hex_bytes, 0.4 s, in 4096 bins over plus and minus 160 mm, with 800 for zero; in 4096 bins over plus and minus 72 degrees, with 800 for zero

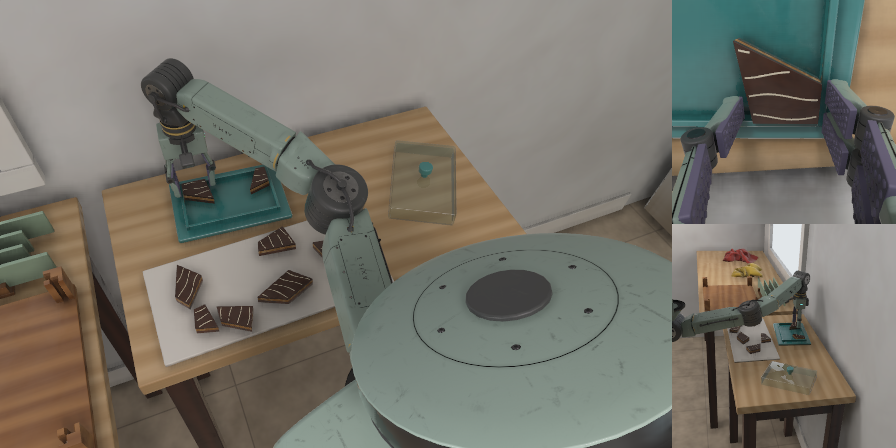R -284 845 795, 0 100 0, -95 0 -30, 61. Base. Camera 888, 1 78 63, 100 -2 0

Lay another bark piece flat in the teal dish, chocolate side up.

9637E26B57FF7F98F97E7800800800
